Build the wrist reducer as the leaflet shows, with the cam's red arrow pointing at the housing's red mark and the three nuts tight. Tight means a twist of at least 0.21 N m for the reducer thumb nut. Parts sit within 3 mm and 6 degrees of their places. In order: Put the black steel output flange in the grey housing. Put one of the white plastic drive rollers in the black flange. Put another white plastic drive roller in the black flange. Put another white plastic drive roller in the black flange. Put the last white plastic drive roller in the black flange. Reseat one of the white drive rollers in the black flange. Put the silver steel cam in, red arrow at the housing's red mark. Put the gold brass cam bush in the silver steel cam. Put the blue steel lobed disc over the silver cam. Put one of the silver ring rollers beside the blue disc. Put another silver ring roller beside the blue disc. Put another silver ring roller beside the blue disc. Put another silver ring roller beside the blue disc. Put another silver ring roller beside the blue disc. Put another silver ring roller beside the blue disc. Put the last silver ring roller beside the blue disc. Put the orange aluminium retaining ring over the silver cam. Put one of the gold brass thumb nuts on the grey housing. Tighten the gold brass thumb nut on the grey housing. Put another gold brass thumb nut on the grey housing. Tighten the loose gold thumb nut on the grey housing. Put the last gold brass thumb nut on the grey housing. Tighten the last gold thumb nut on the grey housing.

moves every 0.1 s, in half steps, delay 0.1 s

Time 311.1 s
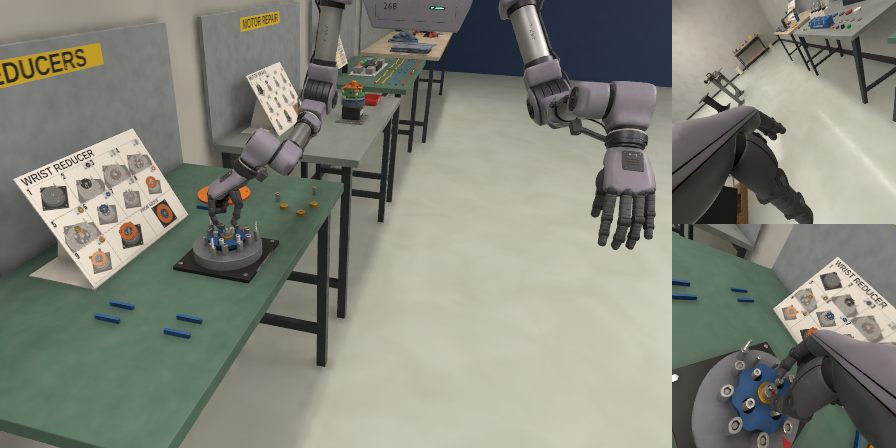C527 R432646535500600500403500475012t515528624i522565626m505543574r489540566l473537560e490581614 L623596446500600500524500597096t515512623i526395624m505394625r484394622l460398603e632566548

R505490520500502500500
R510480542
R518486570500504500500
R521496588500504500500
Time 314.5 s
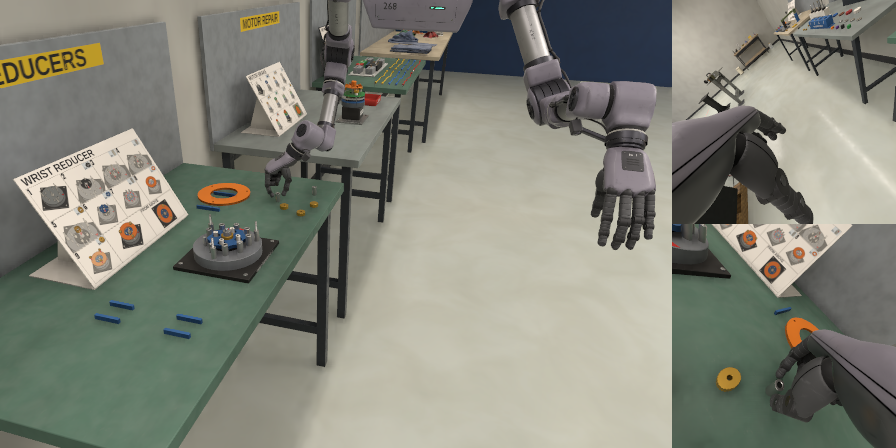C527 R455663625500600500400500491012t515528624i522565626m505544574r489540566l473537560e503558679 L623596446500600500524500597096t515512623i526395624m505394625r484394622l460398603e632566548

hold
Rt500504500i499494500
Rt500502500i500499499
Rt501503499i500495498
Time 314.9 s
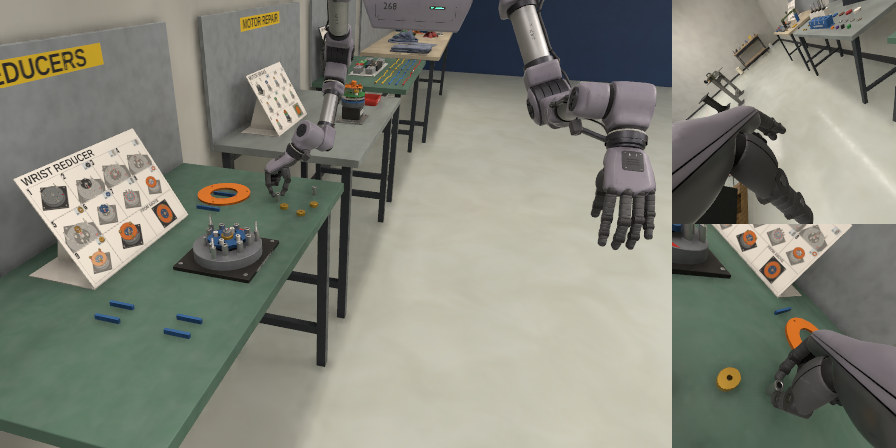C527 R455663625500600500400500491005t515532624i522560626m505544574r489540566l473537560e503558679 L623596446500600500524500597096t515512623i526395624m505394625r484394622l460398603e632566548

Rt501508497i499491496m500500497r500500497l500500498
Rt501511497i499488496
R498490493t501511497m500500497r500500497l500500497
R493474480t502510497m500500497r500500497
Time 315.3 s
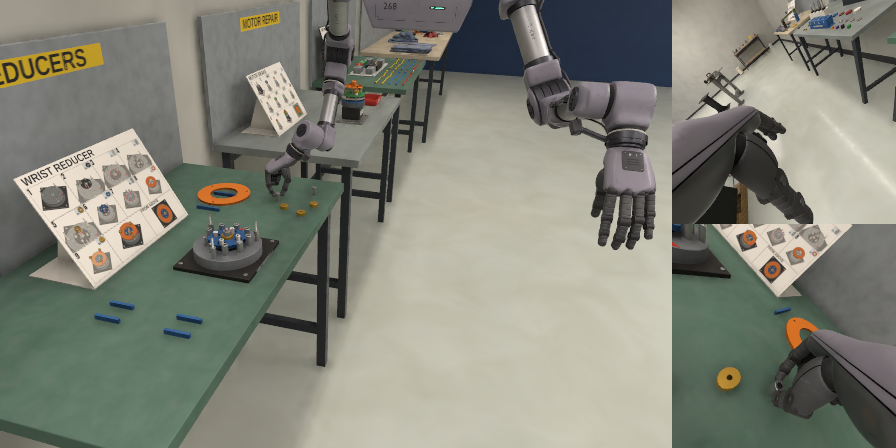C527 R455663625500600500400500491003t514533624i521558625m505544572r489540564l473537558e503558679 L623596446500600500524500597096t515512623i526395624m505394625r484394622l460398603e632566548

R482466456m500500497r500500497l500500498
R472464431m500500497r500500497l500500498
R466464413
R463468408m500500497r500501497l500500498
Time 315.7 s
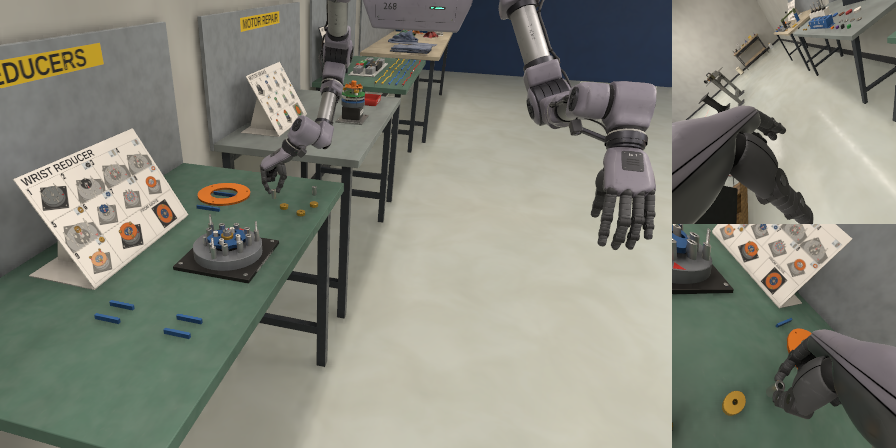C527 R451656613500600500400500491002t513533624i521557625m505544568r489540560l473537555e500561676 L623596446500600500524500597096t515512623i526395624m505394625r484394622l460398603e632566548

R463472408
R464472406t504510497m500500497r500501498l500501498
R464474404
R464476406m500501498r500501499l500501498
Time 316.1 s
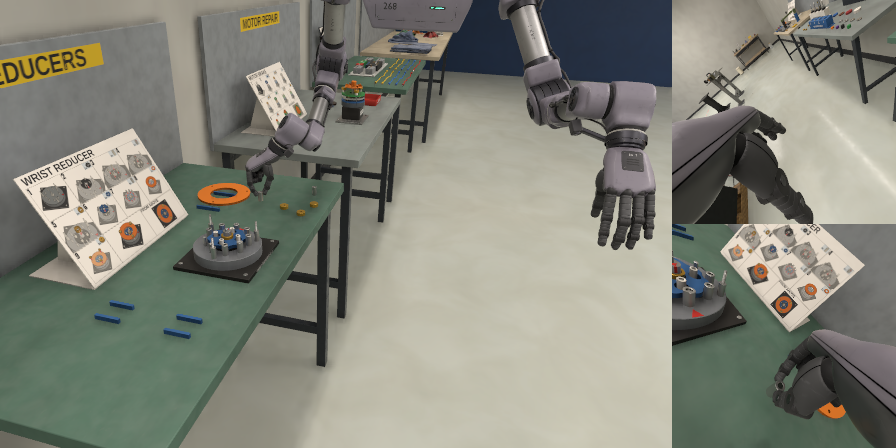C527 R444650596500600500400500491002t513533624i521558625m505544565r488541557l473538553e496568667 L623596446500600500524500597096t515512623i526395624m505394625r484394622l460398603e632566549

R463476408
R465478409
R464480406r500501499l500501499
R464482406
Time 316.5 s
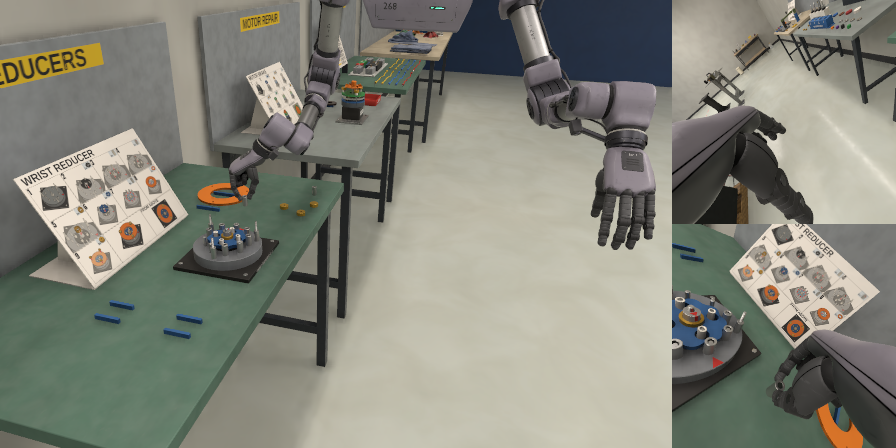C527 R435645573500600500400500491003t514533624i521558625m505545563r488542557l473539552e489577646 L623596446500600500524500597096t515512623i526395624m505394625r484394622l460398603e631566549

R464482406
R465484409
R464486406
R462490406
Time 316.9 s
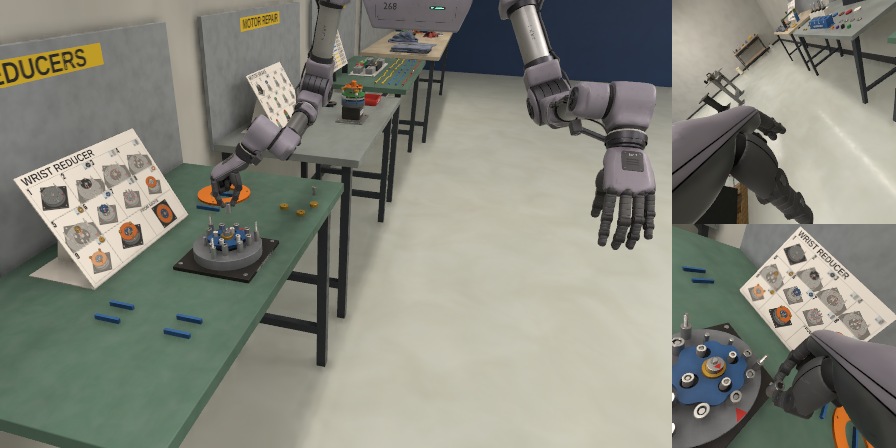C527 R428642555500600500400500491003t514533624i521558625m505545563r488543556l472539551e486580631 L623596446500600500524500597096t515512623i526395624m505394625r484394622l460398603e631566549

R465496409
R469506418
R476516438
R487522468
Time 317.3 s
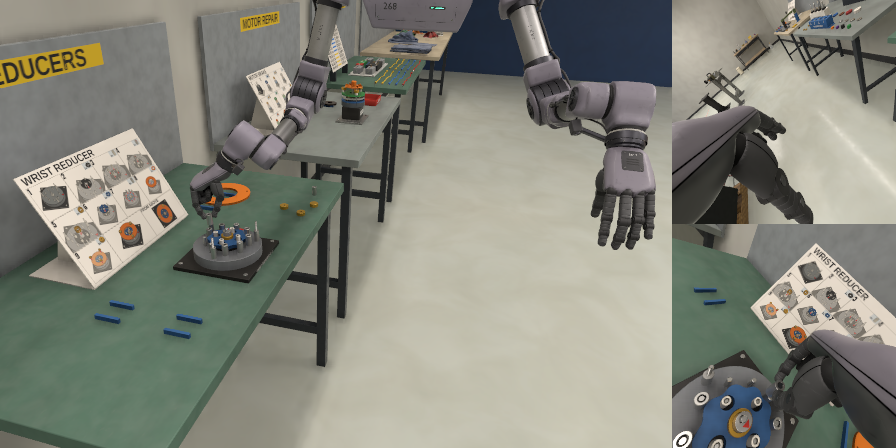C527 R419642533500600500400500491003t514533624i521558625m505545563r488543556l472539551e481578606 L623596446500600500524500597096t515512623i526395624m505394625r484394622l460398603e631566549

R496522491
hold
hold
R500500500
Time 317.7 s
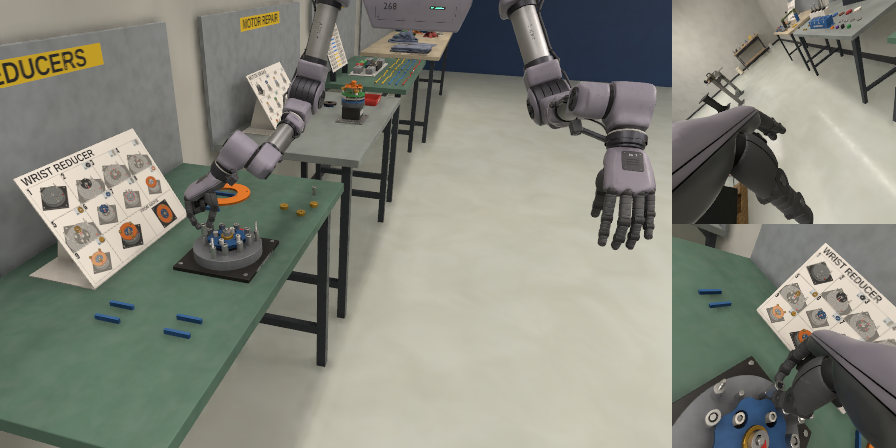C527 R418645531500600500400500491003t514533624i521558625m505545563r488543556l472539551e480578603 L623596446500600500524500597096t515512623i526395624m505394625r484394622l460398603e632566549

hold
R500502500500500502500
R500504498497500505500
R502508499497500505500
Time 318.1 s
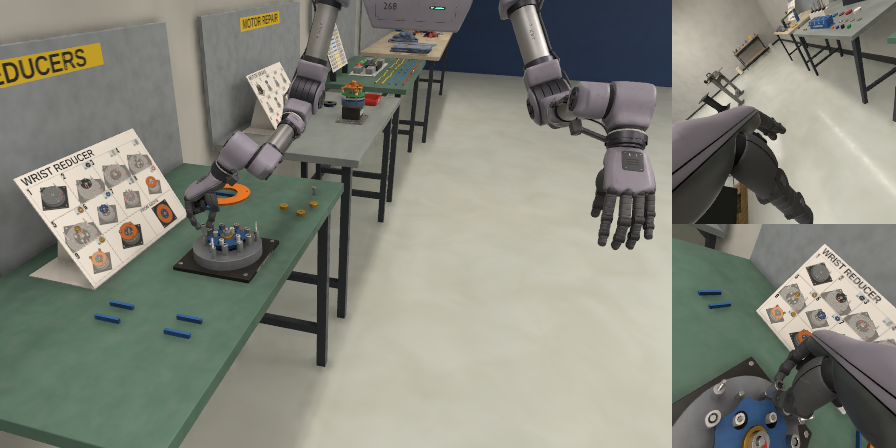C527 R418646530498600499400498491003t514533624i521558625m505545563r488543556l472539551e481578604 L623596446500600500524500597096t515512623i526395624m505394625r484394622l460398603e632566548

R502512500
R500514500497500505500
R501512502490500514500
R505512503491500512500
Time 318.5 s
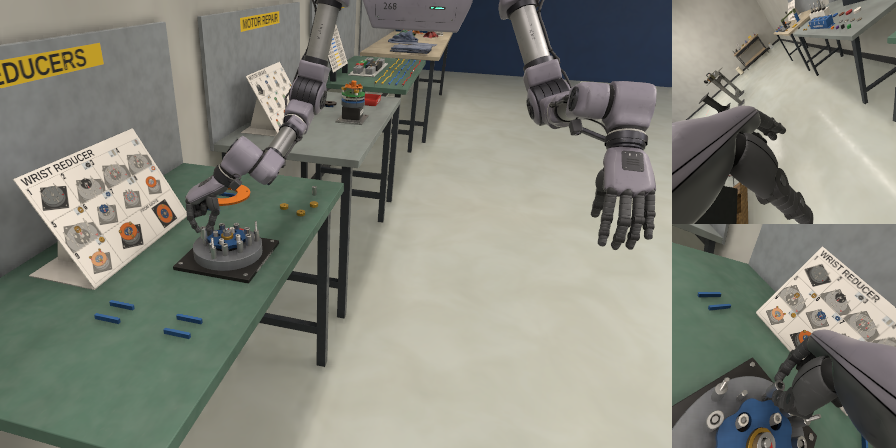C527 R418648531492600495401492491003t514533624i521558625m505545563r488543556l472539551e483579605 L623596446500600500524500597096t515512623i526395624m505394625r484394622l460398603e632566548

R502512500
R497516497503500495500
R497522497509500488500
R497520497509500490500
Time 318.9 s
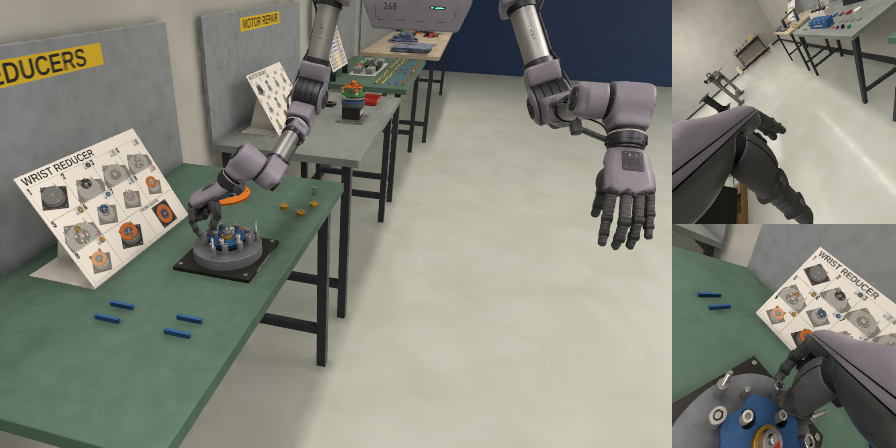C527 R418651531493600496401493491003t514534624i521558625m505545563r488543556l472539551e483579604 L623596446500600500524500597096t515512623i526395624m505394625r484394622l460398603e632566548

R498512500503500495500
R500506500
hold
hold
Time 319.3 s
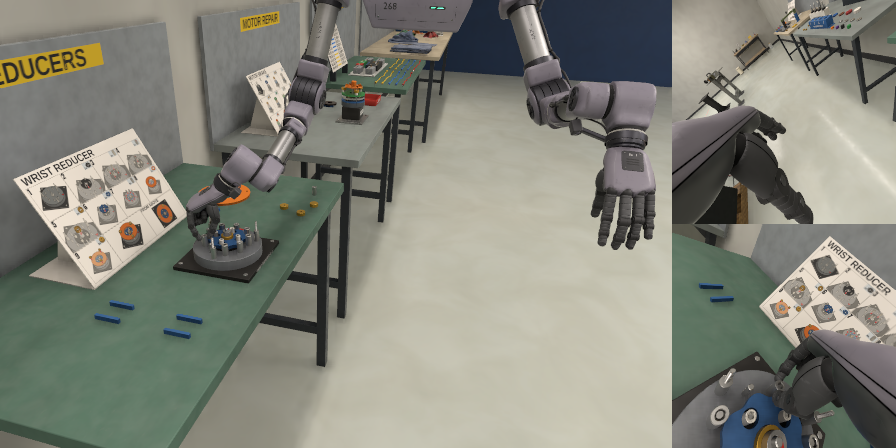C527 R418653530497600498400497491003t514533623i521557625m505545563r488543556l472539551e481577601 L623596446500600500524500597096t515512623i526395624m505394625r484394622l460398603e632566548

Rt503507498i499493497l500501500
Rt501502499i500497499
Rt500499500i500501500l500499500
Rl500499500
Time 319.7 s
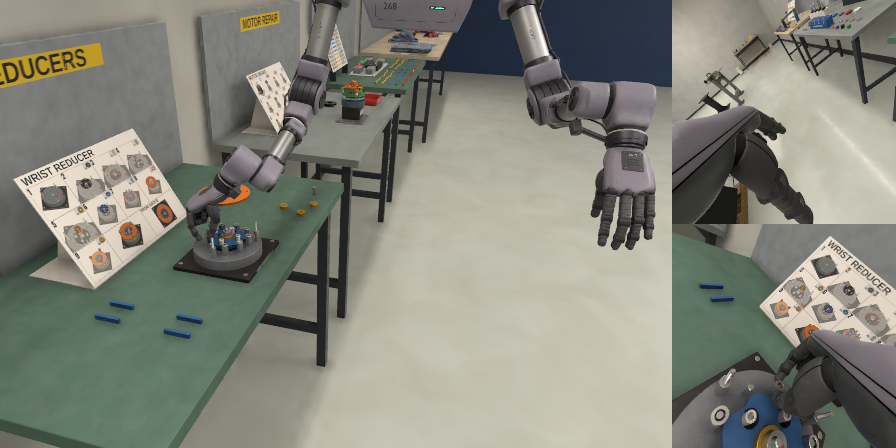C527 R418653530497600498400497491004t513533623i521558625m505545563r488543556l472540551e481577601 L623596446500600500524500597096t515512623i526395624m505394625r484394622l460398603e632566549

Rt500499500i500501500
Rt500499500i500501500
Rt500496500i500503500
Rt500495501i500503500
Rt501495501
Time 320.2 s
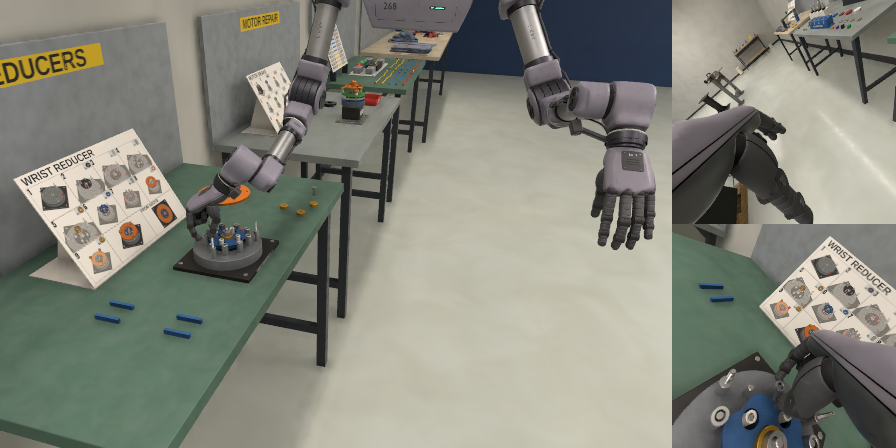C527 R418653530497600498400497491006t513531623i522561625m505545563r488543556l472539551e481577600 L623596446500600500524500597096t515512623i526395624m505394625r484394622l460398603e632566548

Rt501495501
R503500503t501495501
R507480506502496500500t501495501
R509458513502490500500
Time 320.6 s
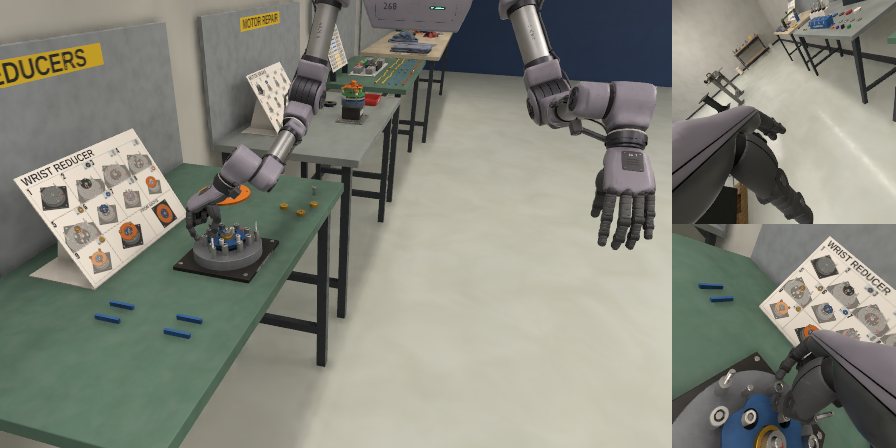C527 R418653531497600498400497491011t514527624i522562625m505545563r488543556l472539551e481578601 L623596446500600500524500597096t515512623i526395624m505394625r484394622l460398603e632566548

R516452527500480500500t500501500i500502500m500499504r500498504l500499503
R525464541500468500500t500502500m500500506r500497506l500499504
R529476548500464498500i500502500m500500506r500497507l501498505
R528484546500464498500m500500506r500499506l500499505
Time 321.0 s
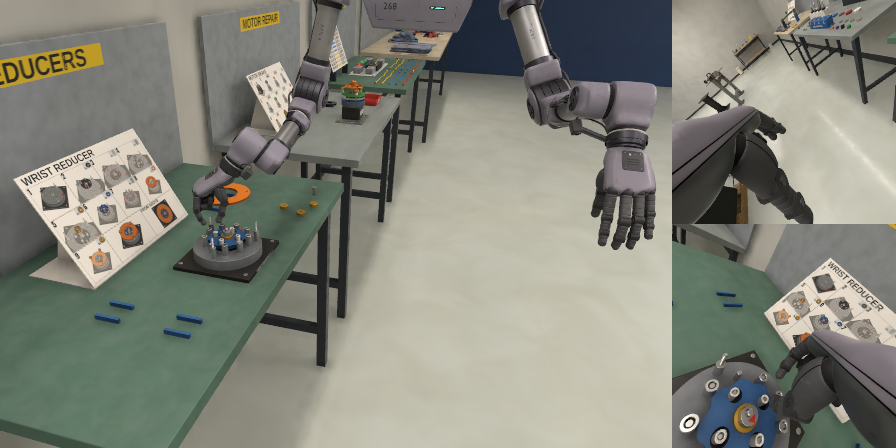C527 R423643539497600498405497470012t514527624i522564625m505544569r489540561l473538555e483580619 L623596447500600500524500597096t515512623i526395624m505394625r484394622l460398603e632566548

R530490547500462500500i500501500m500499505l500500504
R529494548500462500500r500501503
R529494548500462498500m500500502l500500502
R530496547500462498500r500500501
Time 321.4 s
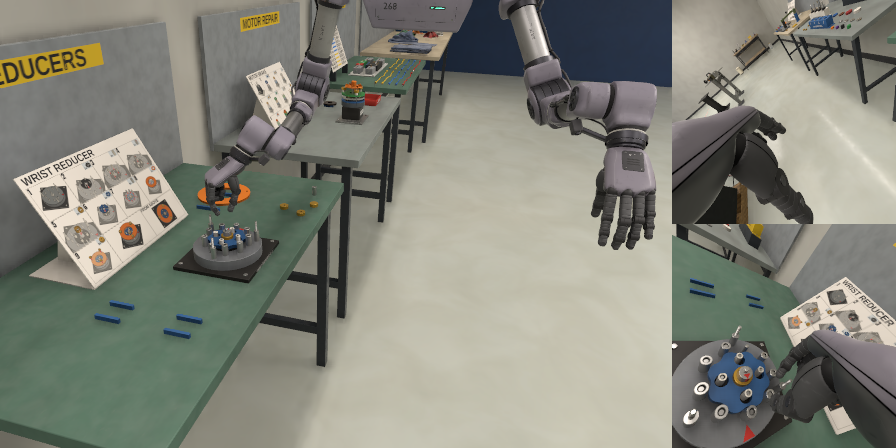C527 R429642548498600498415497447012t514528624i522565625m505543573r489540566l473538559e483579633 L623596446500600500524500597096t515512623i526395624m505394625r484394622l460398603e632566548

R530498547500464500500
R529500548500464498500
R529500548500462498500
R528500546499462498500
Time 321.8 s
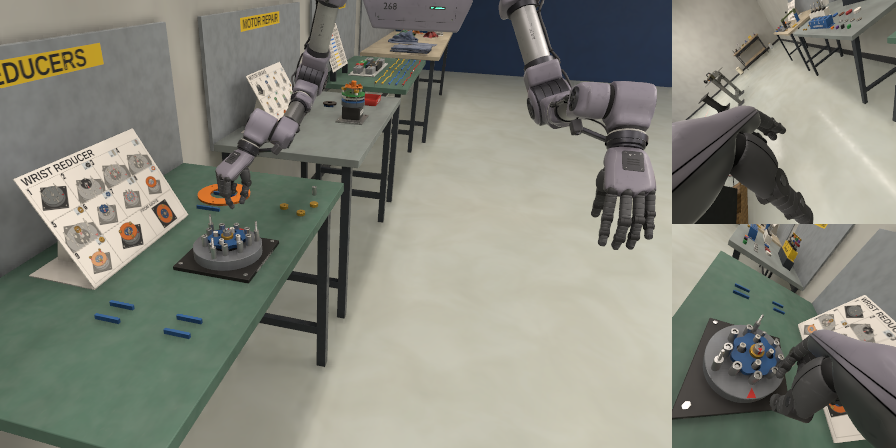C527 R436641559499600498436498423012t514528624i522565625m505544574r489540566l473537560e481573653 L623596446500600500524500597096t515512623i526395624m505394625r484394622l460398603e632566548

R530502547499464498500
R529502548500464500500
R530502547500464500500
R528504546500462498500
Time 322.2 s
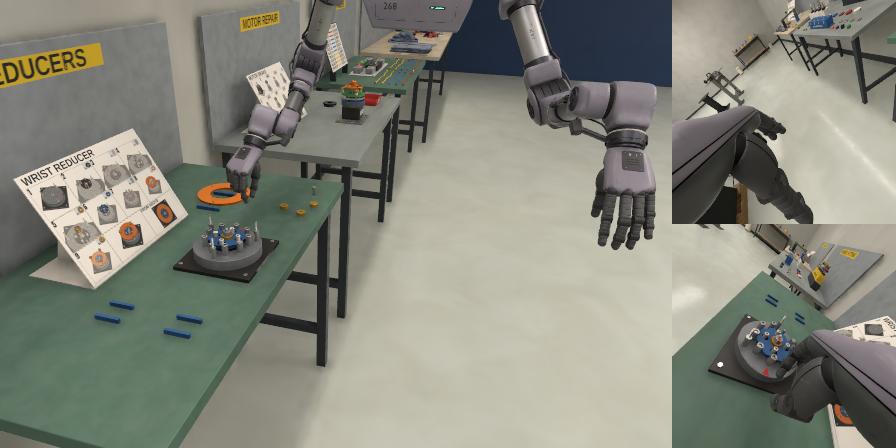C527 R442641568499600498457498410012t514528624i522565625m505544574r489540566l473537560e478568662 L623596446500600500524500597096t515512623i526395624m505394625r484394622l460398603e632566548

R529504548500462498500
R529504548500462498500
R530506547502464499500
R530504547502462500500
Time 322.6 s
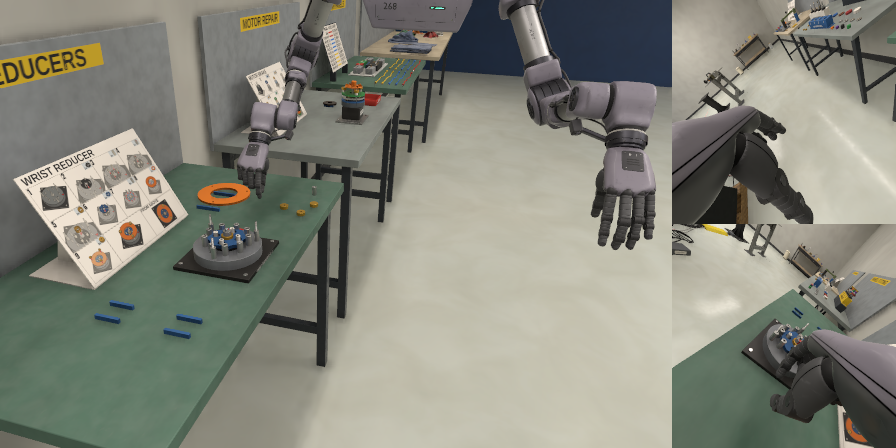C527 R449642580500600499487499401012t514528624i522565625m505544574r489540566l473537560e473558673 L623596446500600500524500597096t515512623i526395624m505394625r484394622l460398603e632566548

R529504548500462498500
R529506548500464498500
R529506548500462498500
R530506547500462498500
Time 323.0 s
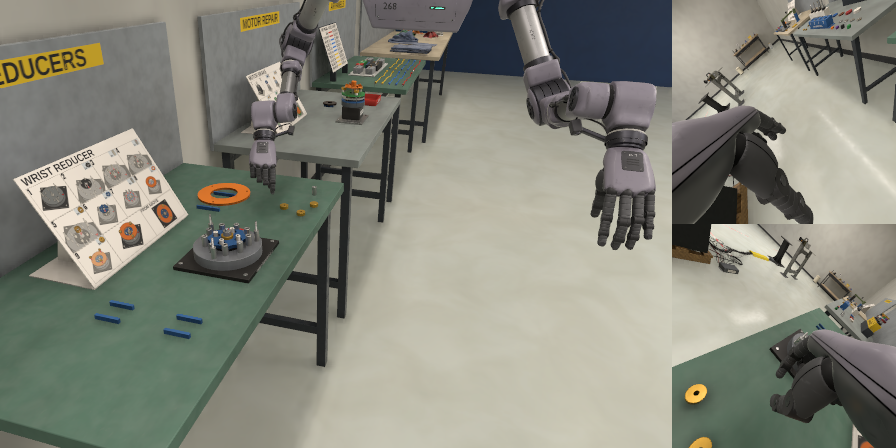C527 R455643589500600499512499401012t514528624i522565625m505544574r489540566l473537560e469551678 L623596446500600500524500597096t515512623i526395624m505394625r484394622l460398603e632566548

R527506548500462500500
R529508548502462500500
R530508547502462499500
R530508547502462499500
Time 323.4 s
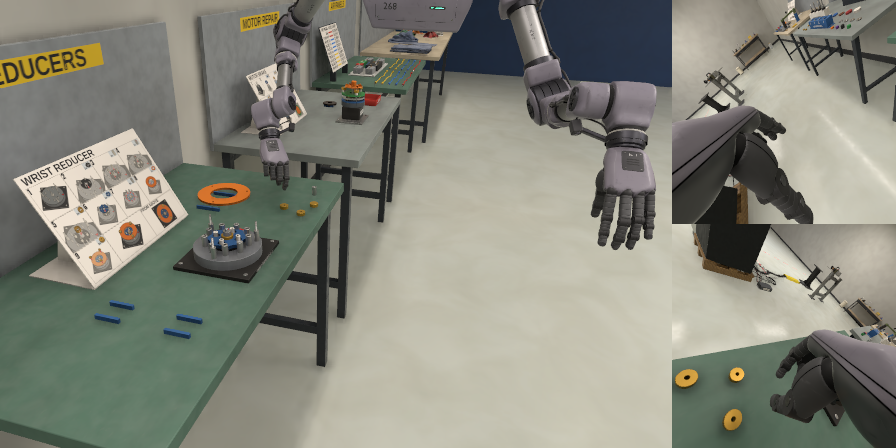C527 R463645601500600499543499410012t514528624i522565625m505544574r489540566l473537560e462543681 L623596446500600500524500597096t515512623i526395624m505394625r484394622l460398603e632566548

R530508547500464498500
R532510547500464498500
R529510548502462499500
R528510546502462500500
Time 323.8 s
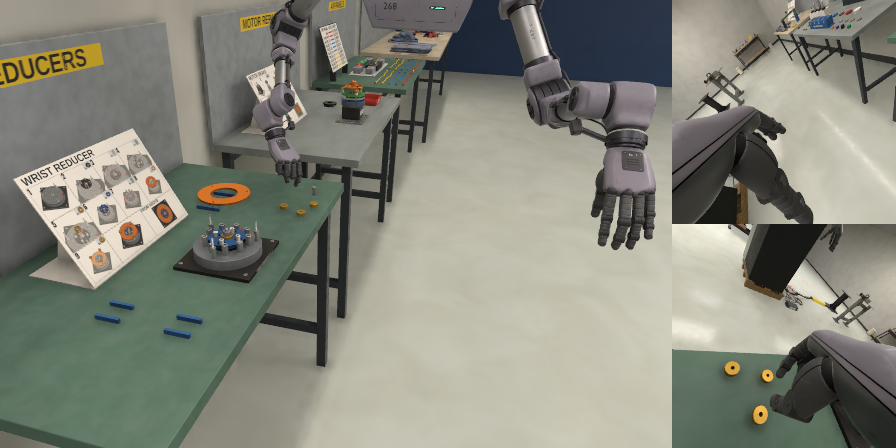C527 R469647611500600499566499425012t514528624i522565625m505544574r489540566l473537560e460540682 L623596446500600500524500597096t515512623i526395624m505394625r484394622l460398603e632566548

R529510548502462500500
R531512549502462499500
R529512548500462498500
R528512546500462500500
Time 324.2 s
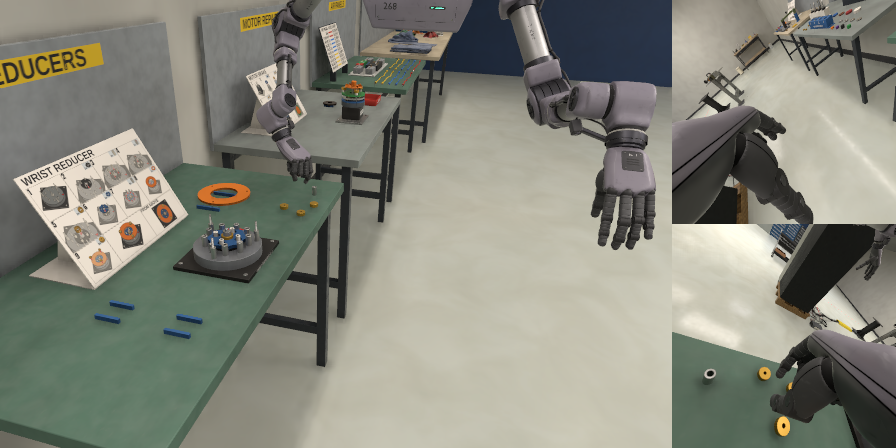C527 R476649621500600499585500447012t514528624i522565625m505544574r489540566l473537560e462540684 L623596446500600500524500597096t515512623i526395624m505394625r484394622l460398603e632566548

R530512547502462500500
R530514545502464500500
R529516542502466500500
R525518539500470498500
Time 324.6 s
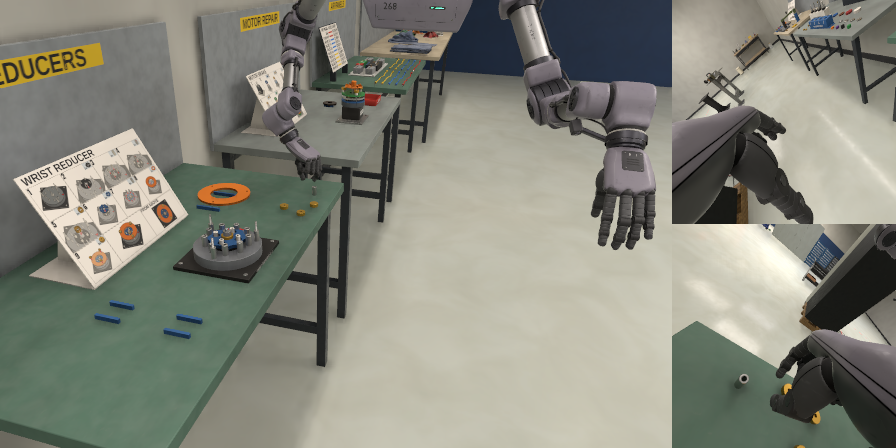C527 R482652632500600500596500472012t514528624i522565625m505544574r489540566l473537560e470542686 L623596446500600500524500597096t515512623i526395624m505394625r484394622l460398603e632566548

R516518527500480498500
R507518514502488500500
R505512505
R501506502500498500500
